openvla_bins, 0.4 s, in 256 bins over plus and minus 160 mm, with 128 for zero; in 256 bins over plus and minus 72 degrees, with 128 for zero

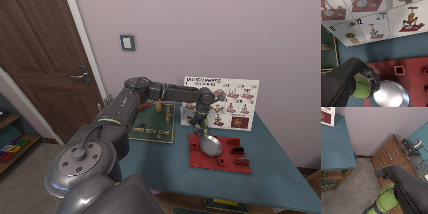R 497 292 151, 0 79 62, 77 -39 50, 96, tips 15 -12 123, 21 106 124, 4 106 125, -13 107 122, -28 104 102. L 227 148 635, 24 97 -1, 28 -8 -96, 0, tips 13 -40 124, 23 -51 125, 4 -51 124, -10 -43 56, -22 -42 51. Base. Head 51 38. Camera 575, 0 -79 -62

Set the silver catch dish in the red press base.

128 128 128 128 128 128 255 128 128 128 128 128 128 128 128 128 128 128 128 128 128 128 130 130 133 116 130 125 1 128 128 128 128 128 128 128 128 128 128 128 128 128 128 128 128 128 128 128 128
